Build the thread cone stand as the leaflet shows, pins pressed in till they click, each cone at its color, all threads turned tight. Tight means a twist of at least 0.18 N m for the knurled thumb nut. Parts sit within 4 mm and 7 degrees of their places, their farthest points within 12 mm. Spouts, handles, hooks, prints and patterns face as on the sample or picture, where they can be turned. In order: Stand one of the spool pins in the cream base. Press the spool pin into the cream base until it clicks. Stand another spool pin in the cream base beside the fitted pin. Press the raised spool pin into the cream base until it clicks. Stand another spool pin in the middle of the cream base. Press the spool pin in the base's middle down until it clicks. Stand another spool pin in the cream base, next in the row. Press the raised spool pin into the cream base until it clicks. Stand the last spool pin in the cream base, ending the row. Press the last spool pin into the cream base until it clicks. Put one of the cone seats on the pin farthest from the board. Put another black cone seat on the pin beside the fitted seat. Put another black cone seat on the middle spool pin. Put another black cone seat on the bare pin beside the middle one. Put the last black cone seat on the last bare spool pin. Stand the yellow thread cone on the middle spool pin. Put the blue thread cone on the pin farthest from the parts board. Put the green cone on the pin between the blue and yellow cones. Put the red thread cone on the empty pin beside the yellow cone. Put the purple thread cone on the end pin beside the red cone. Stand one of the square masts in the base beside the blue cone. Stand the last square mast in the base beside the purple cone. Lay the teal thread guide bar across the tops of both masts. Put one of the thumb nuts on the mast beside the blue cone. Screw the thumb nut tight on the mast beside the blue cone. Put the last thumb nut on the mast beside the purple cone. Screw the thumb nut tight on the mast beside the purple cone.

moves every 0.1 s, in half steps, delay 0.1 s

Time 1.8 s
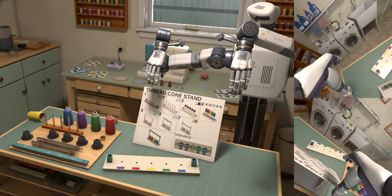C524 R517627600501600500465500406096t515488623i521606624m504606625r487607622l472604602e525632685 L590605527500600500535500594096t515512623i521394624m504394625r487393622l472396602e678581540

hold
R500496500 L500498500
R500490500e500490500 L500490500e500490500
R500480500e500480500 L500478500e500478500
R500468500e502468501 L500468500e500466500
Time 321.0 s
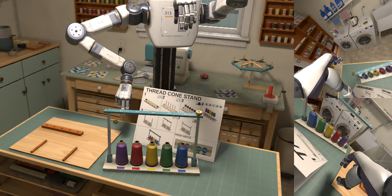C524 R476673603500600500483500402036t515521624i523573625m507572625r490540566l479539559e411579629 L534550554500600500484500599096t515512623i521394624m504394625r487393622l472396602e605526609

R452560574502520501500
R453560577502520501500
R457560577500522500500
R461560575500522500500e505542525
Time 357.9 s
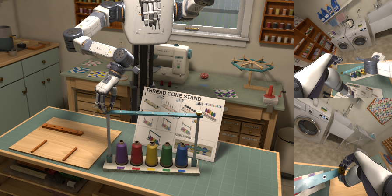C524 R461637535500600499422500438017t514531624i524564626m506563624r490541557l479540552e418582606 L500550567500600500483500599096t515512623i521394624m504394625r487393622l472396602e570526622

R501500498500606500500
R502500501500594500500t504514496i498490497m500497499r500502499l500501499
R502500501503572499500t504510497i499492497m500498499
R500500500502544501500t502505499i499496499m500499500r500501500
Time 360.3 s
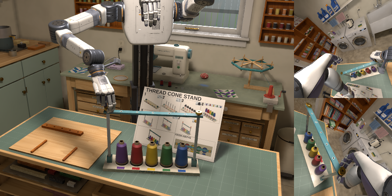C524 R462637536499600500555501417030t515525624i524570625m506570625r490540566l479539559e395574617 L500551567500600500483500599096t515512623i521394624m504394625r487393622l472396602e570526622

R500498500500450500500t500507500i500493500m500493500
R500500500t500501500i499500500m500499500
Ri500500501m500499500
R500500500500504500500t500503500i500496500m500496500
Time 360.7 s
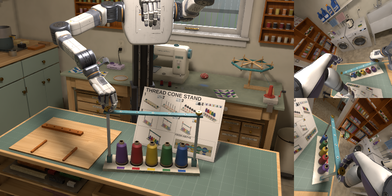C524 R461637535500600500580500440023t515528624i524567625m506566625r490540566l479539559e397575615 L500550567500600500483500599096t515512623i521394624m504394625r487393622l472396602e570526622

R500500500500512500500t500503500i500495500m500496500
R500500500500534500500t500503500i500494500m500495500
R500500500500554500500i500499500m500499500
R499502502500566500500t502508498i499497499m500496498r500500499l500500499
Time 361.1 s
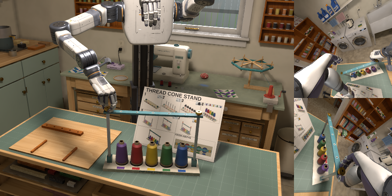C524 R461637535500600500572500431021t514528624i524564626m506565626r490540566l479539559e396575616 L500550567500600500483500599096t515512623i521394624m504394625r487393622l472396602e570526622

R499502502500570500500t503515496i499495498m500493497r500500497l501500497
R500500500500576500500t503516495i499493497m500492496
R501500498500584500500t502516496i499492498m500491497r500500497l501501497
R502500497500594500500r500500497
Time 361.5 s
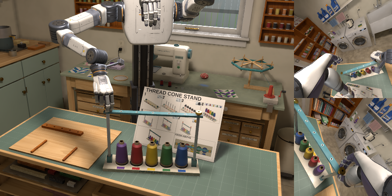C524 R461637536500600501529501404018t515530624i524564625m506564625r490540563l479539557e396574616 L500550567500600500483500599096t515512623i521394624m504394625r487393622l472396602e570526622

R501498498498600499500i498492498r500500497l500500498
R501500498500604500500t502515495r500500497l500500498e570516462
R501500498500604500500
R501500498502606501500r500501497l500501498
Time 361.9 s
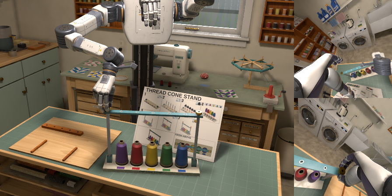C524 R461637535501600500458500409018t515530624i524563625m506564625r490540560l479539554e406578610 L500550567500600500483500599096t515512623i521394624m504394625r487393622l472396602e570526622

R501500498502606501500e599514464
R503500499502606501500
R502500501500606500500r499501499l500501499
R500500500500600500500
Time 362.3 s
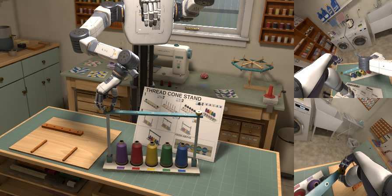C524 R462637535500600500406500465018t515530624i524563625m506564625r490541557l479540552e426581602 L500551567500600500483500599096t515512623i521394624m504394625r487393622l472396602e570526622

R500500500502580501500
R502500501502556501500t502511497i499494498m500494497
R499500502500528500500t500503499i500498499m500498499
Rt500499500i500501500m500501500
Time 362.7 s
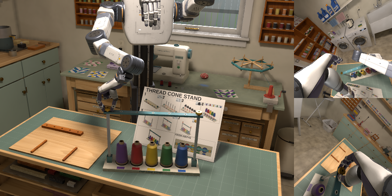C524 R462637535500600500403500524018t515530624i524563625m506564625r490541557l478541552e445581600 L500550567500600500483500599096t515512623i521394624m504394625r487393622l472396602e570526622

R497500501500498500500t500497500i500503500m500503500
Rt500496500i500505500m500505500
hold
hold
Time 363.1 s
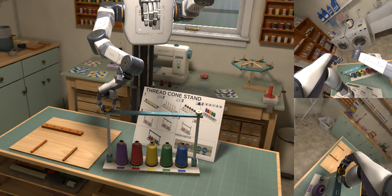C524 R462637535500600500404500527025t514526624i524567625m506567625r490541557l478541552e446581600 L500550567500600500483500599096t515512623i521394624m504394625r487393622l472396602e570526622

R500500500500474500500i500501500m500501500r500499504l501498503e468498501
R500500500500446500500t501499500
R499500502500420500500r500499507l500499505
R498500503500404500500i500501500
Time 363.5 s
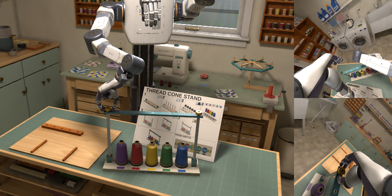C524 R462637535500600500400500508029t514525624i524569625m506570625r490540560l479540554e440581600 L501550567500600500483500599096t515512623i521394624m504394625r487393622l472396602e570526622

R496500502500396500500r500500504l500500504e393490521
R499500502500396500500l501499502
R502500501501396498500l501500501
R502500501501396498500r500500501l500500501e409480537
